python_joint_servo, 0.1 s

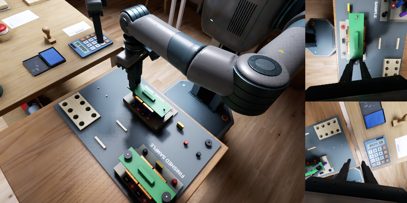R joints 112 57 -106 117 -78 87 -98, 524 -318 196, 0 0 -100, -42 -91 0, 42. L joints 93 5 -94 97 -88 85 -167, 525 -96 114, 1 0 -100, 98 19 0, 23. Torso joints 581. Camera 825 264 662, -44 -37 -82, -73 68 8
right.servo_j([1.961, 1.002, -1.851, 2.037, -1.362, 1.523, -1.703])
right.gripper.move(0.042)
left.servo_j([1.632, 0.084, -1.647, 1.697, -1.529, 1.491, -2.913])
left.gripper.move(0.023)
torso.move(0.581)

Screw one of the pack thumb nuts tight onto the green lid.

left.servo_j([1.632, 0.083, -1.647, 1.695, -1.527, 1.492, -2.923])
left.gripper.move(0.038)
